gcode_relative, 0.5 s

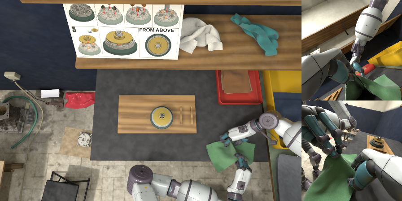R 614 -37 25, -34 -6 -94, -19 98 1, 27, tips 22 36 152, 30 83 154, 6 85 154. L 538 -53 108, 79 -1 -61, -61 1 -79, 0, tips 18 -48 154, 27 -64 155, 6 -64 154. Base. Camera 458 383 1209, 25 5 -97, 19 -98 0

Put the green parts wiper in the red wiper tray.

T1 G91 G1 X0.0 Y0.0 Z0.0 A0.0 B0.0 C0.0 S15.9
T1 M100 (thumb) 0.2 6.3 -1.2
T1 M100 (index) 0.0 -3.2 -1.0
T1 M100 (middle) 0.0 -3.1 -0.7
